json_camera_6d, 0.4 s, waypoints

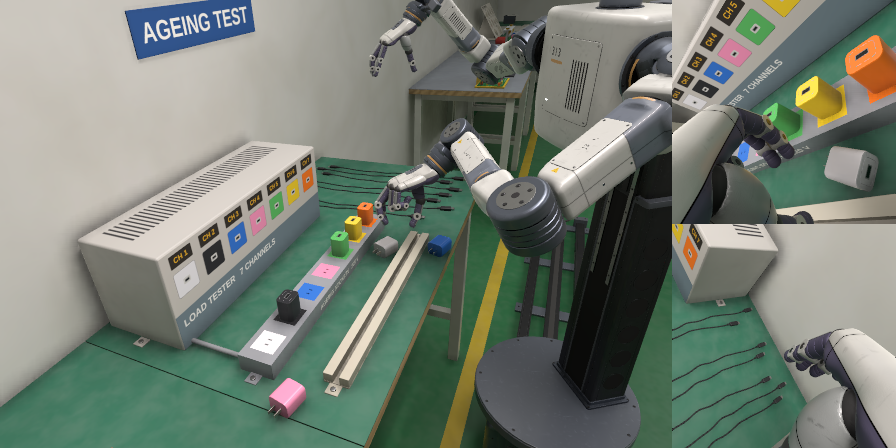R 171 -451 1330, 7 87 48, -99 14 -10, 96, tips 15 -12 123, 21 106 124, 4 106 125, -13 107 122, -28 104 102. L 144 -9 1038, -11 96 26, 99 12 0, 48, tips 15 -15 124, 24 -78 125, 6 -78 125, -10 -40 66, -21 -39 60. Base. Camera 608, -7 -87 -49
{"right": {"position": [0.171, -0.451, 1.330], "rotation": [0.157, 0.470, -0.869, -0.985, 0.136, -0.104], "gripper": 0.096, "thumb": [0.015, -0.012, 0.123], "index": [0.021, 0.106, 0.124], "middle": [0.004, 0.106, 0.125], "ring": [-0.013, 0.107, 0.122], "little": [-0.028, 0.104, 0.102]}, "left": {"position": [0.144, -0.009, 1.038], "rotation": [0.035, -0.261, 0.965, 0.993, 0.120, -0.003], "gripper": 0.048, "thumb": [0.015, -0.015, 0.124], "index": [0.024, -0.078, 0.125], "middle": [0.006, -0.078, 0.125], "ring": [-0.010, -0.040, 0.066], "little": [-0.021, -0.039, 0.060]}, "base": [0.000, 0.000, 0.000]}

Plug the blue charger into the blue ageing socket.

{"right": {"position": [0.171, -0.451, 1.330], "rotation": [0.157, 0.471, -0.868, -0.985, 0.136, -0.104], "gripper": 0.096, "thumb": [0.015, -0.012, 0.123], "index": [0.021, 0.106, 0.124], "middle": [0.004, 0.106, 0.125], "ring": [-0.013, 0.107, 0.122], "little": [-0.028, 0.104, 0.102]}, "left": {"position": [0.219, -0.006, 1.051], "rotation": [0.417, -0.083, 0.905, 0.870, 0.323, -0.372], "gripper": 0.048, "thumb": [0.015, -0.015, 0.125], "index": [0.023, -0.078, 0.125], "middle": [0.006, -0.078, 0.125], "ring": [-0.010, -0.040, 0.067], "little": [-0.021, -0.039, 0.059]}, "base": [0.000, 0.000, 0.000]}
